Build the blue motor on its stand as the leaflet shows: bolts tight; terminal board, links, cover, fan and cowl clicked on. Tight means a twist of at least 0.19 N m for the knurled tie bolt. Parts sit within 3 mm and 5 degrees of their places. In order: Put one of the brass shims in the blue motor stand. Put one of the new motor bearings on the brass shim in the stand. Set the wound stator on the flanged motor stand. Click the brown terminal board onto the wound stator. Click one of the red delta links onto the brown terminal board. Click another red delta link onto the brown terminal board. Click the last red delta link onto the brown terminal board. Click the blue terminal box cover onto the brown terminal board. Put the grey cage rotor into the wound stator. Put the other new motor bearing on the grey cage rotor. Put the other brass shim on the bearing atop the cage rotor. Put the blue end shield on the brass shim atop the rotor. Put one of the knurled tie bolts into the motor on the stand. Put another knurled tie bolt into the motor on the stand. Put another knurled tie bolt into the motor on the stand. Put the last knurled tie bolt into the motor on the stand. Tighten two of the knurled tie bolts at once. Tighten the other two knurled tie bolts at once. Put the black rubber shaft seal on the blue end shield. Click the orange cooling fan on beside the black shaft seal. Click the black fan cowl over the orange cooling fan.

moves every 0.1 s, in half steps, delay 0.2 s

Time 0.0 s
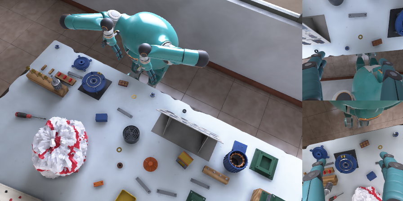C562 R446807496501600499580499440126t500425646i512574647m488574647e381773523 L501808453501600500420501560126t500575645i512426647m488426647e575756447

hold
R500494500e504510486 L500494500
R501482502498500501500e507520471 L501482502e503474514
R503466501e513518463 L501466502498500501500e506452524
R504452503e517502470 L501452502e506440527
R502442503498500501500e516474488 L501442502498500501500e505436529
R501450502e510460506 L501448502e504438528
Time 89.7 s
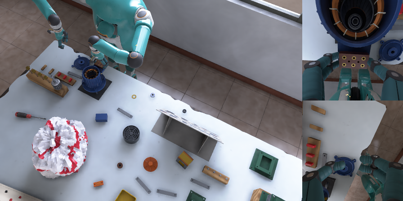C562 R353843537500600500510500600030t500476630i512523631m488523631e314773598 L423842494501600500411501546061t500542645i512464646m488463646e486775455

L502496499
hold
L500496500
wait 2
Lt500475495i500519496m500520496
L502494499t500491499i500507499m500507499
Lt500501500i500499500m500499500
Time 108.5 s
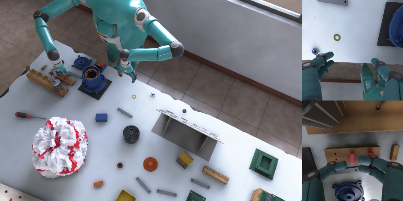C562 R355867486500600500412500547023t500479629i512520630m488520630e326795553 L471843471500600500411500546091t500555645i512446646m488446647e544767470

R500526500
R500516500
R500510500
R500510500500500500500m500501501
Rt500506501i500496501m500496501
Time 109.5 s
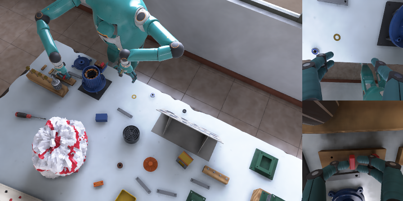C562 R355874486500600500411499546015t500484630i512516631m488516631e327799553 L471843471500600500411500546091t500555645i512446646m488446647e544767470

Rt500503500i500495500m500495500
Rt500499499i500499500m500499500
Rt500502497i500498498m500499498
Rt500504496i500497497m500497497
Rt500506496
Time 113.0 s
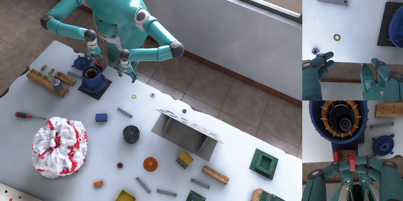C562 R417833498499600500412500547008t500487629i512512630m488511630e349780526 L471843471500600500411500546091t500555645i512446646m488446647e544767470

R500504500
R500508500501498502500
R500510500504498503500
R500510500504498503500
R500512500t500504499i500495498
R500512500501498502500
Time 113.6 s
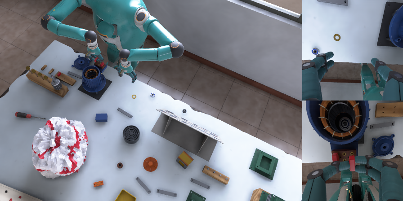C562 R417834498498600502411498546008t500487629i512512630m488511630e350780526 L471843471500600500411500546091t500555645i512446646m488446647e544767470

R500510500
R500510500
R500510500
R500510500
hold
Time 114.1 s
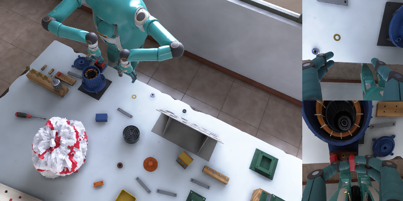C562 R417837498497600502411497545008t500486630i512511630m488511630e350782526 L471843471500600500411500546091t500555645i512446646m488446647e544767470

R500500500
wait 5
Rt500503498i500497498m500497498
Rt500501500i500499500m500499500
Rt500499500i500501500m500501500
Rt500498500i500502500m500502500
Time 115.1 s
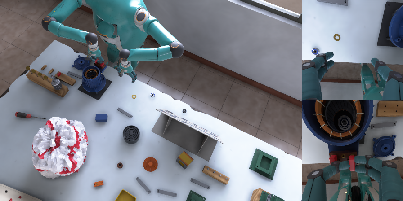C562 R417838498498600502411497545008t500486629i512511630m488511630e350782526 L471843471500600500411500546091t500555645i512446646m488446647e544767470

Rt500497500i500502500
Rt500498500
R500500500m500501500
R500492500499500498500
R500484500495500496500t500504501i500496500m500497501
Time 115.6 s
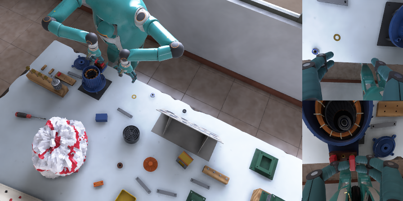C562 R417838498498600502411497545012t500485629i512514631m488513630e350782526 L471843471500600500411500546091t500555645i512446646m488446647e544767470

R500488500t500506500i500495500m500496501
Ri500495500
Rt500505500i500495500m500495500
Rt500504500i500495500m500495500
Ri500495500m500495500
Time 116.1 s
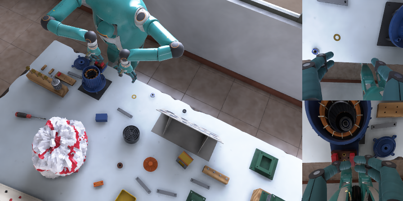C562 R417836498500600500411500545004t500489630i512510631m488511631e349782526 L471843471500600500411500546091t500555645i512446646m488446647e544767470

Ri500499500m500498500
Rt500505496i500495497m500495497
Rt500513491i500489493m500489493
Rt500519484i500483488m500484488
Rt500517486m500485490
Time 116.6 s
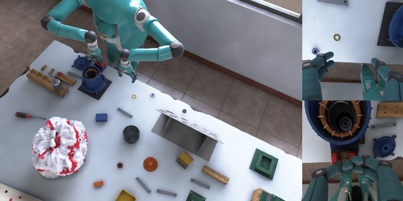C562 R417836498499600500411499545000t500493629i512505630m488505631e349782526 L471843471500600500411500546091t500555645i512446646m488446647e544767470

Rt500511492i500490494m500490494
R500506500t500504498i500496498m500495498
R500512500t500501500i500498500m500498500
R500514500t500498501i500501501m500501501
R500514500t500497502i500503501m500502501
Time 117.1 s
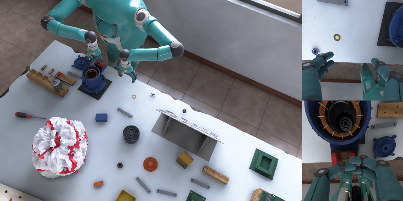C562 R417836498499600500411499545000t500499625i512500628m488501628e349782526 L471843471500600500411500546091t500555645i512446646m488446647e544767470

R500516500t500496502i500504502m500504502
R500516500i500504502
Rt500505497i500497499m500496499
Rt500513491i500490494m500490494
Rt500518486i500486491m500486491
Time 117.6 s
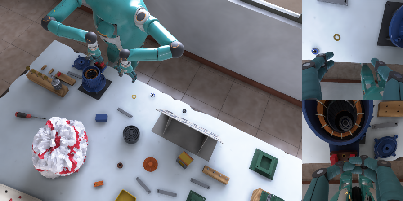C562 R417838498499600500411500545000t500496626i512502627m488502627e349783527 L471843471500600500411500546091t500555645i512446646m488446647e544767470

Rt500516488
Rt500514490i500487493m500487493
R503502498
R503494498t500512492i500488494m500488494
R501490497t500506496i500494497m500494497
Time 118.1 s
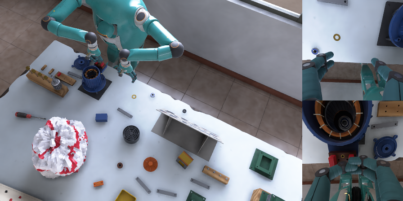C562 R417838498499600500411499545000t500501623i512500625m488500625e349783527 L471843471500600500411500546091t500555645i512446646m488446647e544767470

R499488498t500493503i500506502m500506502
Rt500483505i500515504m500515504
Rt500483505i500516503m500516503
Rm500514504
hold
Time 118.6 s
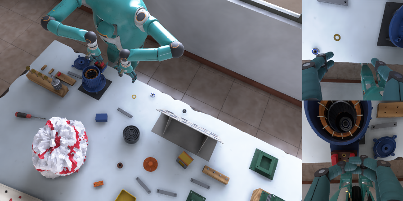C562 R417836498499600500411499545000t500498624i512501627m488502627e349782526 L471842471500600500411500546091t500555645i512446646m488446647e544767470

R500498500t500496501i500504501m500504501
R500488500t500494500i500506500m500506500
R498476501
R488460500t500497500i500503500m500503500
R470450496i500501500m500501500
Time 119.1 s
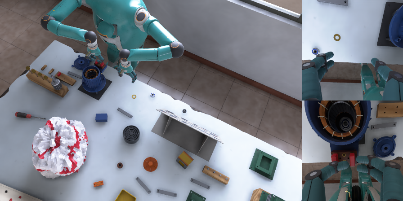C562 R417835498499600500411499545017t500482629i512517631m488517631e349781526 L471843471500600500411500546091t500555645i512446646m488446647e544767470

R432466492
R397490491
R382512490502502499500
R384524489
R386532488
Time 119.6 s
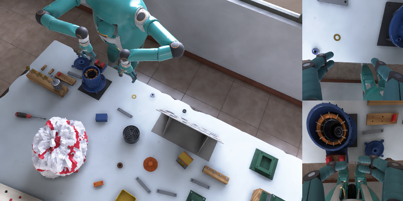C562 R403826496500600500411500545024t500479629i512520630m488520631e339776534 L471843471500600500411500546091t500555645i512446646m488446647e544767470

R387536490
R387540490
R387542490
R387546490
R394552490500502500500
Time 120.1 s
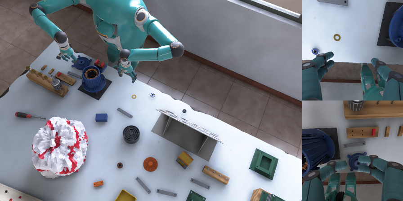C562 R371835494500600501411500546024t500479629i512520630m488520631e325781552 L471843471500600500411500546091t500555645i512446646m488446647e544767470

R414568493
R437584494
R466588496498500501500
R490578499
R501556502
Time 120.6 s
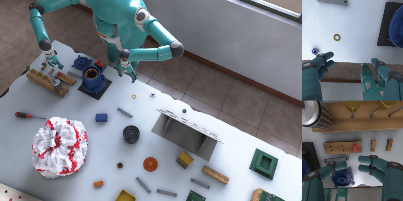C562 R345852492501600501412500547024t500479629i512520630m488520631e321788561 L471843471500600500411500546091t500555645i512446646m488446647e544767470

R503536501
R502516499
hold
hold
R500500500
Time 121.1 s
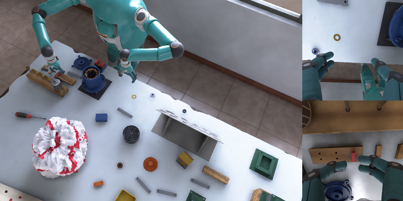C562 R344866491500600500412500547024t500479629i512520630m488520631e322794561 L471843471500600500411500546091t500555645i512446646m488446647e544767470

hold
R498508501
R497516502
R497526502
R497532502
R498530501
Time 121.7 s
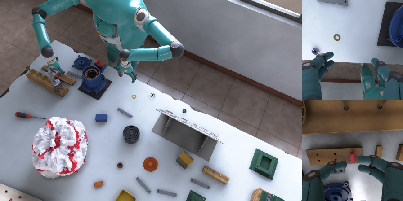C562 R343868492500600500412500547024t500479629i512520630m488520631e322795561 L471843471500600500411500546091t500555645i512446646m488446647e544767470

R498520501
R500510500
hold
hold
Rt500505500i500496500m500496500
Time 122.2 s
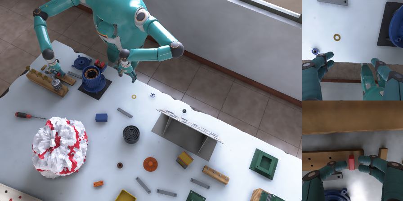C562 R343874492500600500412500547024t500479629i512520630m488520631e322798561 L471843471500600500411500546091t500555645i512446646m488446647e544767470

Ri500495500m500495500
Rt500505500m500495500
Rt500503500i500495500m500495500
Rt500503500i500495500m500495500
Ri500495500m500495500
Rt500503500i500495500m500495500
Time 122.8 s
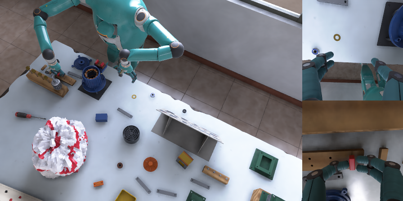C562 R343874492500600500412500547014t500484629i512515630m488515631e323798561 L471843471500600500411500546091t500555645i512446646m488446647e544767470

Rt500500499i500500499m500499499
Rt500502498i500499499m500498499
Rt500504496i500497497m500497497
Rt500505497
Rt500506497i500495498m500495497
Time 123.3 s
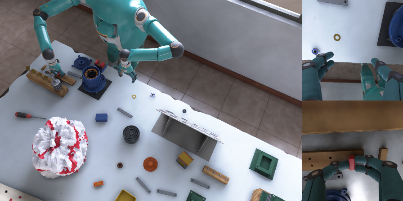C562 R343874492500600500412500547010t500485630i512512630m488511631e322798561 L471843471500600500411500546091t500555645i512446646m488446647e544767470

Rt500505498m500496498
hold
hold
R500492500
R500484500
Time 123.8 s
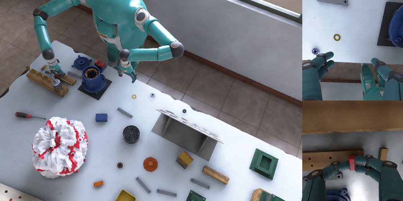C562 R343874492500600500412500547008t500486629i512511630m488511630e322798561 L471843471500600500411500546091t500555645i512446646m488446647e544767470

R500476500
R498472501
R497460499
R500444500
R506422499
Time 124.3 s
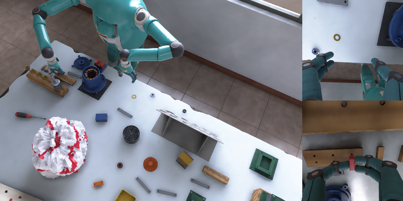C562 R343869492500600500412500547008t500486629i512511630m488511630e322796562 L471843471500600500411500546091t500555645i512446646m488446647e544767470

R516408500
R545412503
R575424504
R596442504e516472463
R608458504
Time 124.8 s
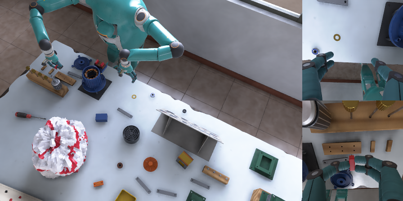C562 R348848492500600500412500547008t500486629i512511630m488511630e320786561 L471843471500600500411500546091t500555645i512446646m488446647e544767470

R613468506
R613474506
R612472504500500500500
R612472504
R613472506
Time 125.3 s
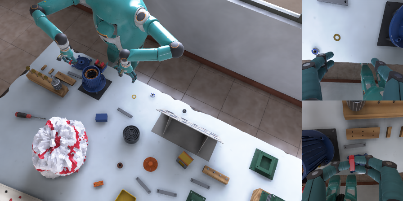C562 R380836493500600500412500547008t500486629i512511630m488511630e330781545 L471843471500600500411500546091t500555645i512446646m488446647e544767470

R613472506
R610474505
R606480505
R584498504500502500500
R559516504
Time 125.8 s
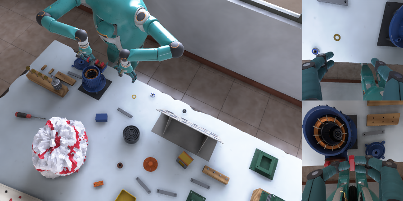C562 R408829494500600500411499547008t500486629i512511630m488511630e344779530 L471843471500600500411500546091t500555645i512446646m488446647e544767470

R530524501
R509522500
R500514500
hold
hold
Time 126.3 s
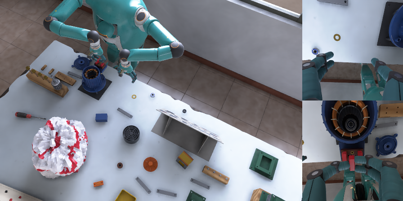C562 R422832495499600500412499547008t500486629i512511630m488511630e354780523 L471843471500600500411500546091t500555645i512446646m488446647e544767470

hold
R498504501501498502500
R498508501505496504500
R500508500506496506500
R500508500506498506500
hold
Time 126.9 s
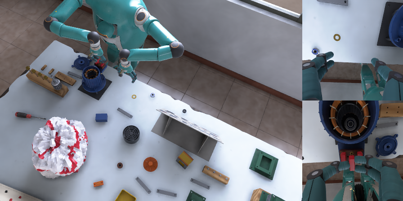C562 R422834495498600502411497546008t500486629i512511630m488511630e355781523 L471843471500600500411500546091t500555645i512446646m488446647e544767470

R500502500
hold
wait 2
R501504502498498501500
R503506501498496501500
R503508501
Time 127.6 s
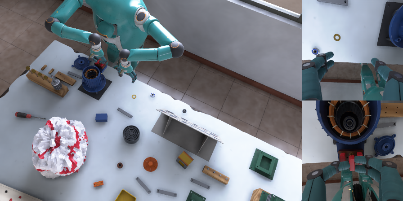C562 R422835495495600504411494545008t500486629i512511630m488511630e356781522 L471843471500600500411500546091t500555645i512446646m488446647e544767470

R500510500
R500508500i500495497
R500506500
R500504500
R500506500
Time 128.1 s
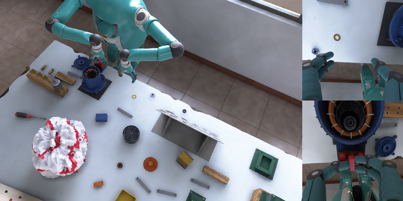C562 R422837495495600504410494544008t500486629i512511630m488511630e356782522 L471843471500600500411500546091t500555645i512446646m488446647e544767470

R500508500
R500500500
hold
hold
hold
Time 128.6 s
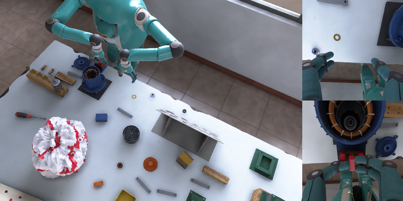C562 R422837495495600503410494544007t500486628i512511630m488511630e356782522 L471843471500600500411500546091t500555645i512446646m488446647e544767470

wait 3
R500504500499500503500
R500508500
Rt500504499
R500500500
hold
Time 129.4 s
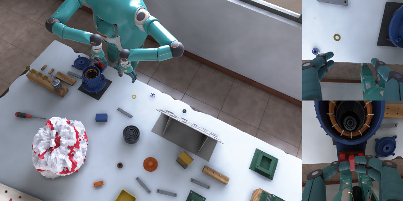C562 R422837495494600503410493544007t500487628i512511630m488511630e357782522 L471842471500600500411500546091t500555645i512446646m488446647e544767470

hold
hold
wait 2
R498496501
R498490501
R500486500
